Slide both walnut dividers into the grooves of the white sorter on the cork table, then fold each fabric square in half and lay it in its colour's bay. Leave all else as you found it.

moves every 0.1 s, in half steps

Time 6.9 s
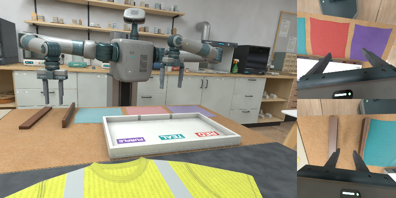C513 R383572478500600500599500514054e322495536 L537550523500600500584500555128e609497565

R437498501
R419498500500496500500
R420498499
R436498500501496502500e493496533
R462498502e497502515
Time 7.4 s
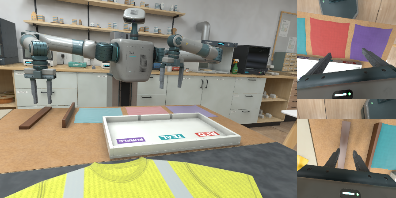C513 R369572478500600500599500517054e320492546 L537550523500600500584500555128e609497565

hold
R496498502
hold
hold
R501512502
R498528501500502500487
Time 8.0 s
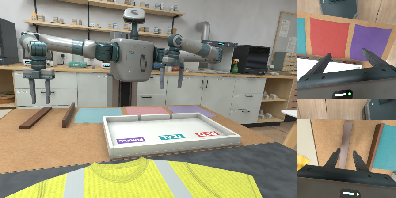C513 R368573478499600500599501517054e320493547 L537550523500600500584500555128e609497565

R498550501
R500562500499500498491
R501562502
R501550502e503510485
R500530504498500501500e501510493
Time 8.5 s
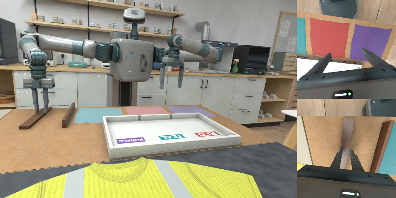C513 R367585478500600501599500517032e321493544 L537550523500600500584500555128e609497565

hold
hold
R499506503502500499468
hold
hold
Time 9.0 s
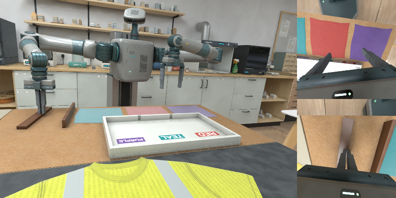C513 R368585478499600500599500517000e321494544 L537550523500600500584500555128e609497565

hold
R499506503500502500500
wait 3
R499492503
R500476500500500500520
R498460488500502500500
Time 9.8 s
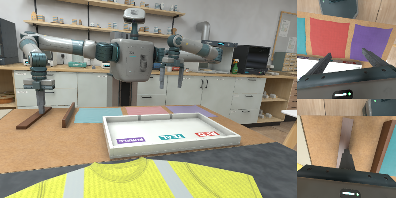C513 R368585478500600500599500517000e320494544 L537550523500600500584500555128e609498565

R497452470500502500540
R494460451500504500540
R492476438500504500526
R492496443
R494514455
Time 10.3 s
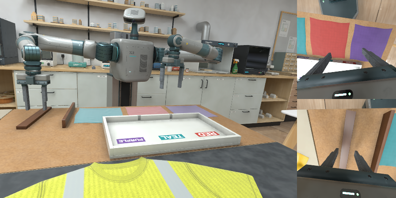C513 R366578468500600500599500514066e322494538 L537550523500600500584500555128e609497565

R497530477
R498540492498500501496
R500540500e504508486
R501536502498500501495e504510486
R500526500e503508489
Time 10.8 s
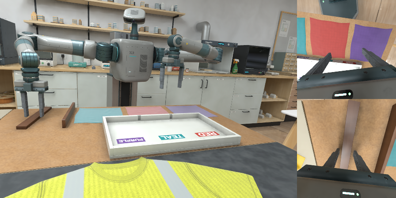C513 R366586464500600500599500514058e323496534 L537550523500600500584500555128e609497565

R501516502e502506492
hold
hold
hold
R499498503500500500460
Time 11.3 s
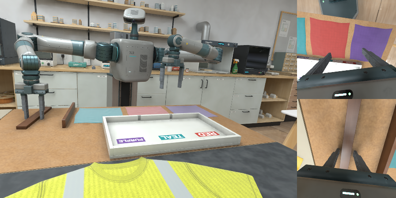C513 R366588464500600500599500514058e323496534 L537550523500600500584500555128e609497565

R499498503500500500460
R499498503500500500460
R501498502500500500490
R501498502500500500490
R501498502500500500490
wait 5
R499480503 L500494500496500505494
R499456503 L498488496492500511481
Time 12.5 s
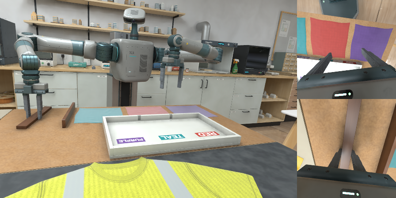C513 R366587464500600500599500514039e323496534 L537549523499600499584501555110e609498565

R502418504 L496480488486500521500
R509390504 L494472485480500531487
R532380508501498497500e499498503 L491466480477500537500
R561390513503496494500e506508481 L493464479475500538486
R593418518505494488500 L492462477473500539500
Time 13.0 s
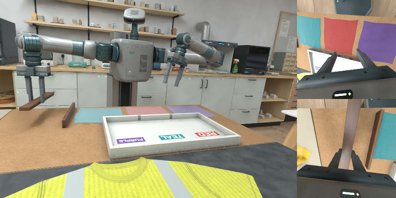C513 R372566465502600500599498515039e323495536 L535543519476596485580528553082e616503575

R620448522508492485500 L492460477473500539487
R634468526507490483500 L492460477473500539500
R641476527509490482500 L493460479475500538486
R642480529508490480500 L493458479475500538500
R641480527508490480500 L494458480475500538495e517546554
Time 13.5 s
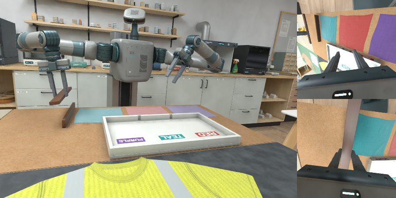C513 R400559470514599506597485522039e327497524 L534535513451581468568558544050e623513587

R641482527508490480500 L496464484478500532500
R641480527508490480500 L499474489483500523500
R642482529508490480500
R640482530506490481500 L499492498
R640480530506490481500 L500496500499498503500
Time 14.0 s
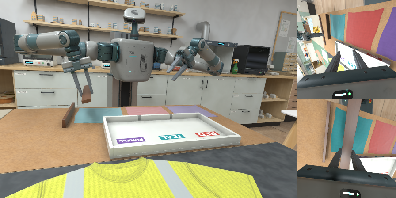C513 R430556475526596512592472528039e336500507 L533531511441571461560570538050e625519594

R639480528506490481500 L499496503
R642480529508490480500
R642480529508490480500e580514412
R641478527508490480500e587512416
R639478528506490481500e591512420
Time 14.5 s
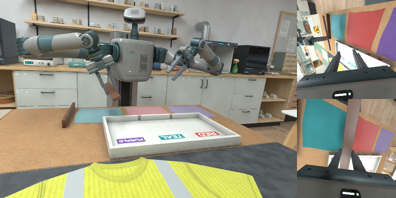C513 R460552481537591520585458532039e352504488 L533531511441571461559571539050e625518594

R639478528506490481500e591512424
R639478528506490481500
R639478528508490480500
R639480528508490480500
R639480528508492480500
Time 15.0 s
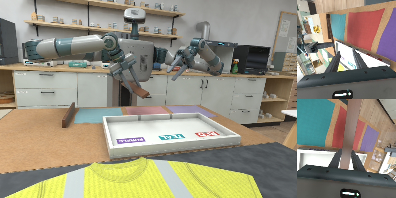C513 R490548486547584528576446536039e373507473 L533531511441571461559571539050e625519594

R639480528506492481500e609516449
R639478528506492481500e616514454
R638478529506490481500e613516461
R635478528506490481500e618518467
R629480526506492481500e613520474
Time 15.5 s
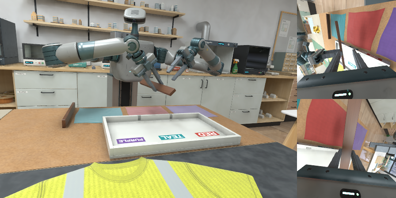C513 R519544491555576535565435538039e397510463 L533531511441571461559571539050e625518594

R608484520505494484500e590518482
R581488516502496487500
R546490510
hold
R504496500501500497500
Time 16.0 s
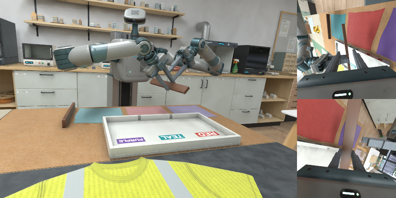C513 R533542494559571538560430539039e410512460 L533531511441571461559571539050e625519594

R500498500
hold
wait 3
R496498502 L496500502
hold
hold
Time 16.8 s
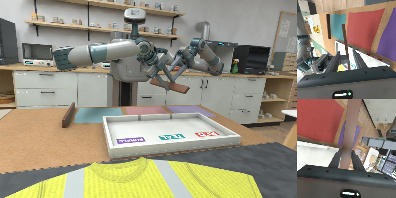C513 R533542494559571538560429538039e410513461 L533531511441571461559571539050e625519594

hold
hold
L492506498500502500500
L484516491500502500497
L474528485
L467536481
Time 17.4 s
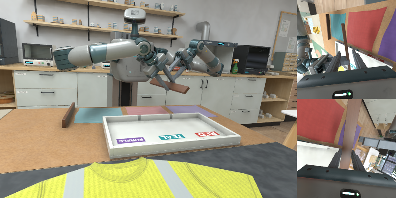C513 R533542494559571538560429538039e410513461 L530534509440571462559571539047e624520592

R499498503 L462542479
L462542479498500501497
L467536481
L474530485
L484520491
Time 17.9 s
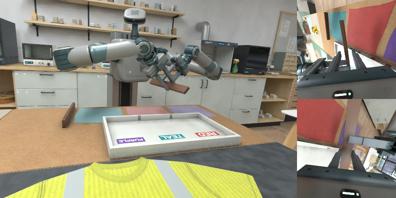C513 R533542494559571538560429538039e410513461 L523542505440570461559571538044e620526586

hold
hold
L499498503500500500460
L499498503500500500460
L499498503500500500467
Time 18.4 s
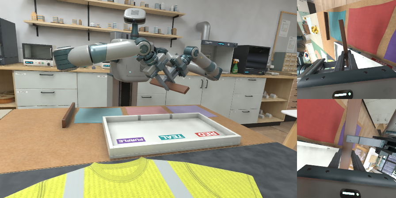C513 R532542494559571538560430538039e410513461 L523543504440570461559571538013e619527585

hold
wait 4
R499498503500500500529 L499498503499500498500
R497496504500498500500 L501496502
R489484497
R476470488
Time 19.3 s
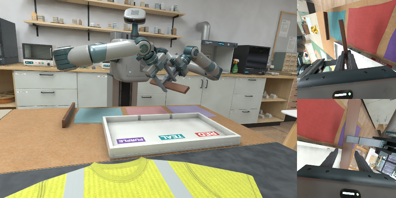C513 R532541494559571539559430539068e410513461 L523543504441571461559571538013e619526585

R450450474499500503500 L499498503
R421438467497502504500
R395454472496504509500
R375486482492506515497e399472524
R367516496491508521500e396474530
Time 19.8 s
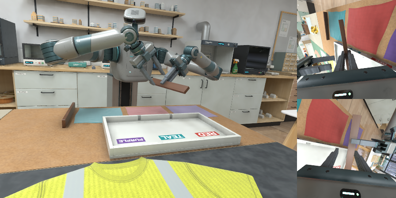C513 R515533488557574536563433539065e396507463 L523543504441571461559571538013e619526585

R363532502490510524500 L502500499
R363540507490510524500 L505506488502502495500
R362542508489510526497 L511516474505504488500
R361542506489510526500 L520526453508508477500
R362542505489510526500 L531536434513510468500
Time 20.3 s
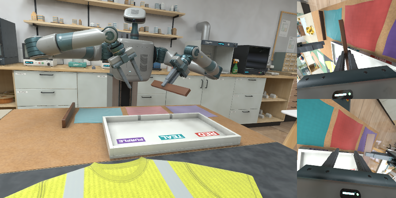C513 R483542489544586524578450538062e373504473 L525546499445576466566564539013e617524581

R362540505488510524500 L538544423514510463500
R362540508490508524497 L540546418515512460500
R362540508489508526500 L542546417514512459500
R362538508489510526500 L542544417514512459500
R363538507489510526500 L542544417514512459500
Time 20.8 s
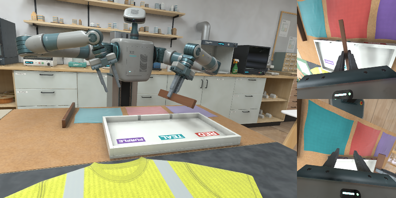C513 R454551490530594514588467535059e352503487 L533557481467592480584539538013e606516563

R362538508490510524496 L544544416514512459500
R362542505490510524500 L544544416514512459500
R361544503490510524500e427492593 L544542416512510459500
R364548500491512525500e435496591 L539538425512510462500
R368552498491512525500 L536538436509508466500
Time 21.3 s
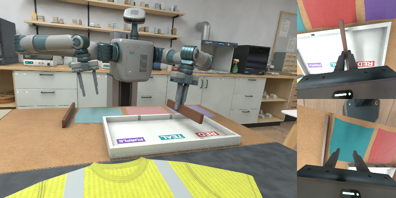C513 R424561490514599505594485530055e335500508 L542566463492599493594510532013e588509545

R370556494491512525500 L526538455505506475500
R376558493492510523500 L515540474501504484500e460502476
R399548493494508519500 L508528489
R426534494496506514500 L504514498
R458520497496504509500 L503502501500500500500
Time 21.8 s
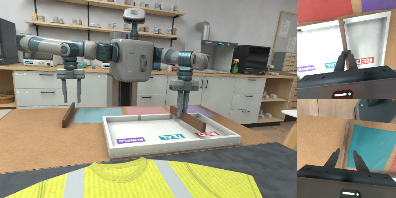C513 R402572488501600501597499524055e326498525 L544573458502600495595500530013e579508539

R481508499
R494500501499502503500
hold
R501498502
hold
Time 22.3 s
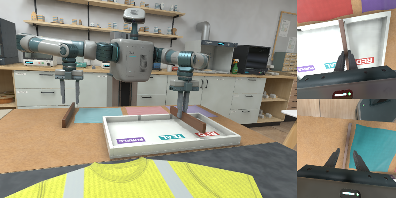C513 R401572488499600500597500523055e326497526 L544573458501600495595500530013e579508539

hold
hold
R502498504 L502496504
R504498503
hold
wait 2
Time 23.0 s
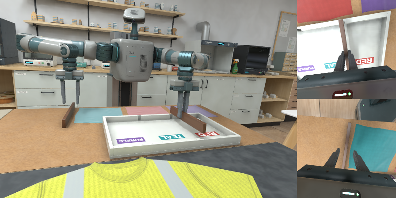C513 R401573488499600500597500523055e326497526 L545573458501600495595500530013e579508539

L500500504
L500506504
L500514504
L500518504
L500516504
L499512507
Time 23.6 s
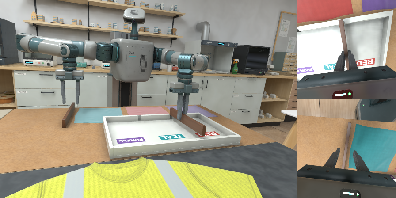C513 R401573488499600500597500523055e326497526 L544576459501600495595500530013e579510539

L499508507500500500500
L499506507503500501500
L500506504
L499508503505500502500
L499512503
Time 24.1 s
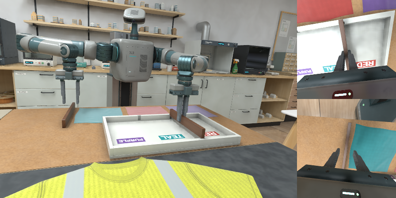C513 R401573488499600500597500523055e326497526 L544578459501600497595500530013e579511539

L499516503505500502500
L501520502
L501522502
L501518502
L501510502
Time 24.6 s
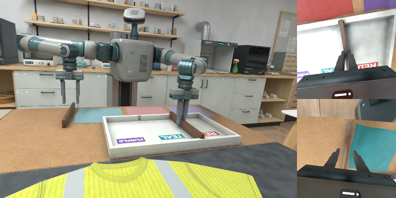C513 R401573488499600500597500523055e326497526 L544582459500600500595500530013e577514538

hold
L499500503500500500500
hold
hold
hold
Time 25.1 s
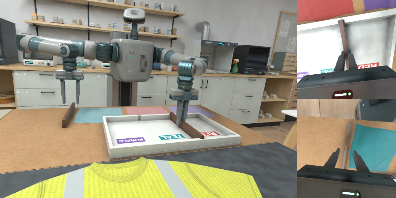C513 R401573488499600500597500523055e326497526 L544583459500600500595500530013e576514538

R500510500
R498526496500500500486
R497548495
R498560496497500499478
R499560498
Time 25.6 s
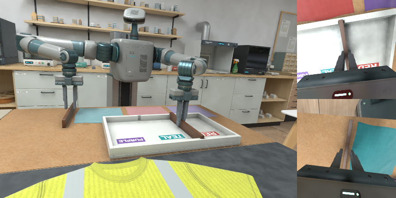C513 R401581487500600500597500523032e327497524 L544583459500600500595500530013e576514538

R501548502
R501530502500500500500
hold
hold
R501498502500500500468
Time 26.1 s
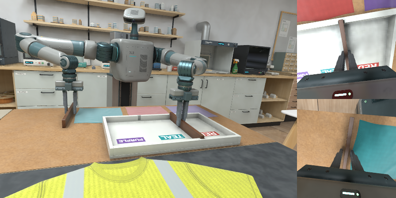C513 R401586487500600500597500523032e327497523 L544583459500600500595500530013e576514538

hold
hold
hold
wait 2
R499480503 L501498502500500500523
R501460502 L501494502500500500525
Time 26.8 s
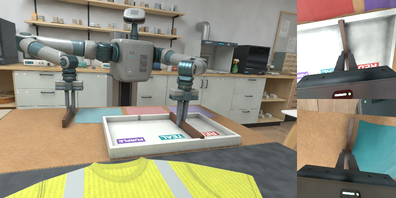C513 R401585487500600500597500523013e327497523 L544583459500600500595500530013e576514538

R504426500e494504510 L501478502
R518404495 L500454504498500501530
R546410485498498501500 L495420512
R580434471 L487402527500500500532
R606466462500496500500 L470424559e531460515
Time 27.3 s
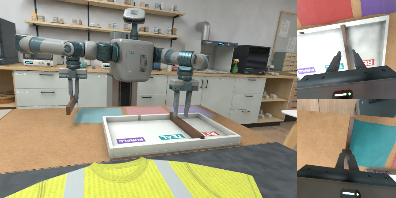C513 R407570484499600499597501523013e330499518 L543572460500600499595500530045e578509539

R619486455499496498500 L453462591e547484529
R622496453 L441494615500502500500e555504536
R622496453 L433508626e546518532
R622498453497498499500 L431514627501502502500e537522528
R622498453 L431518627503502501503e527522522
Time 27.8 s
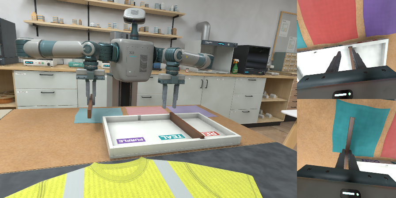C513 R435569472500600499597500525013e349505490 L530569484500600498596500529046e589508545

R624500452496496500500 L431518627
R622498453 L431518627
R622498453496496497500e615510426 L431518627
R621498451496498497500 L431518627502502504500
R621498451496498497500 L430520628
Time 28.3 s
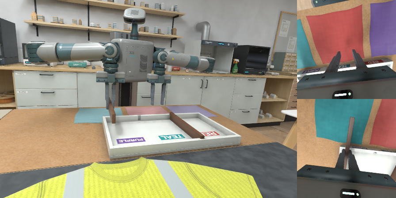C513 R461569462500600498596500527013e374509472 L516573511500600499596500528048e592512548

R622500453 L430520628
R622498453496498497500 L431518627503502501500
R622498453496496497500 L433516621
R621498451 L443514602
R618498453496496500500 L457510577
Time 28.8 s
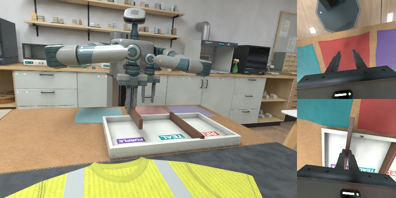C513 R487569451501600497596500529013e400511462 L503577535500600499596500527048e587517545

R607500459 L477506546
R589504467
R562512476496498497500
R537520485
R517518493
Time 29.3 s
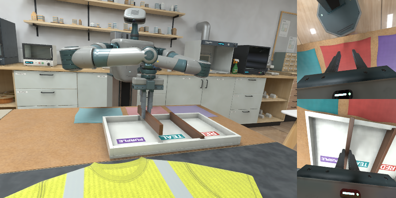C513 R502572444501600496595500531013e417512460 L501578538500600500596500527048e584519544

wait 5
L499500503
hold
R499496503
hold
hold
R502502504
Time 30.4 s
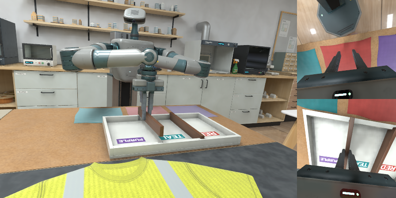C513 R502573444501600495595500531013e418513460 L501578539500600500596500527048e584519544

R502506504
R502514504
R500518504498502501500
R500516504
R499512507
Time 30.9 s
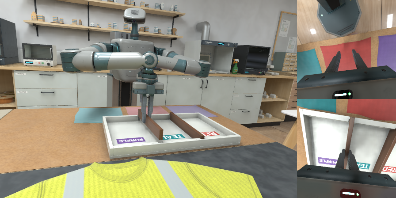C513 R502576444501600495595501530013e418514460 L501578538500600500596500527048e584519544

R499506507502500499500
R499506507
R498506505504500500500
R500510504505500502500
R500514504
